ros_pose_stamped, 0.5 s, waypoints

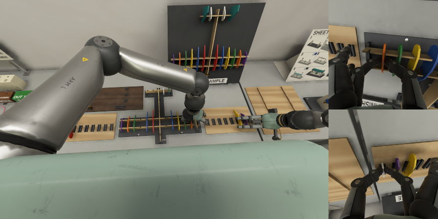R 337 -517 26, 34 14 -93, -5 99 13, 0, tips 0 -9 145, 23 102 130, 0 8 147, -23 102 130. L 354 -166 47, 1 -13 -99, 1 99 -13, 3, tips 0 11 144, 23 -79 145, 0 -10 146, -23 -79 145. Base. Camera 116 -8 680, 45 -2 -89, -6 -100 0
right_pose: {position: {x: 0.3366, y: -0.5172, z: 0.0256}, orientation: {x: -0.014, y: 0.983, z: 0.067, w: 0.172}}
right_gripper: {position: 0.0000}
right_thumb: {thumb_x: 0.0000, thumb_y: -0.0092, thumb_z: 0.1450}
right_index: {index_x: 0.0230, index_y: 0.1016, index_z: 0.1298}
right_middle: {middle_x: 0.0000, middle_y: 0.0079, middle_z: 0.1466}
right_ring: {ring_x: -0.0230, ring_y: 0.1016, ring_z: 0.1297}
left_pose: {position: {x: 0.3543, y: -0.1657, z: 0.0469}, orientation: {x: 0.004, y: 0.998, z: -0.065, w: 0.007}}
left_gripper: {position: 0.0030}
left_thumb: {thumb_x: 0.0000, thumb_y: 0.0107, thumb_z: 0.1437}
left_index: {index_x: 0.0230, index_y: -0.0786, index_z: 0.1445}
left_middle: {middle_x: 0.0000, middle_y: -0.0100, middle_z: 0.1460}
left_ring: {ring_x: -0.0230, ring_y: -0.0787, ring_z: 0.1450}
base: {forward: 0.0000, left: 0.0000, turn_left: 0.000}

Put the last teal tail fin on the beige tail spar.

right_pose: {position: {x: 0.3412, y: -0.5045, z: 0.0568}, orientation: {x: -0.009, y: 0.982, z: 0.069, w: 0.174}}
right_thumb: {thumb_x: 0.0000, thumb_y: 0.0118, thumb_z: 0.1330}
right_index: {index_x: 0.0230, index_y: 0.0890, index_z: 0.1394}
right_middle: {middle_x: 0.0000, middle_y: -0.0231, middle_z: 0.1266}
right_ring: {ring_x: -0.0230, ring_y: 0.0891, ring_z: 0.1393}
left_pose: {position: {x: 0.3553, y: -0.1433, z: 0.0752}, orientation: {x: 0.003, y: 0.998, z: -0.067, w: 0.006}}
left_gripper: {position: 0.0100}
left_thumb: {thumb_x: 0.0000, thumb_y: 0.0153, thumb_z: 0.1448}
left_index: {index_x: 0.0230, index_y: -0.0936, index_z: 0.1365}
left_middle: {middle_x: 0.0000, middle_y: -0.0124, middle_z: 0.1463}
left_ring: {ring_x: -0.0230, ring_y: -0.0927, ring_z: 0.1370}
base: {forward: 0.0003, left: 0.0003, turn_left: 0.000}
